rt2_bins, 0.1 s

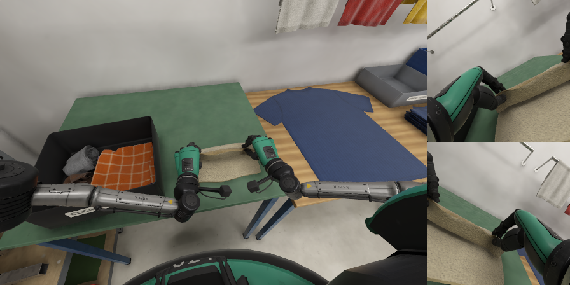R 448 -214 916, 67 17 -72, 73 0 68, 2, tips 13 33 126, 23 49 125, 6 52 126, -10 43 56, -22 42 51. L 450 -31 918, 67 -18 -72, -73 0 -68, 4, tips 18 -34 124, 24 -54 127, 6 -54 126, -10 -43 56, -22 -42 51. Base. Head -11 49. Camera 90 -16 1411, 63 -13 -77, -20 -98 1

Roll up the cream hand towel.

0 125 128 127 128 129 128 255 128 128 128 128 128 128 128 128 128 128 128 128 128 128 128 125 128 126 129 128 128 255 128 128 128 128 128 128 128 128 128 128 128 128 128 128 128 128 128 128 128 128
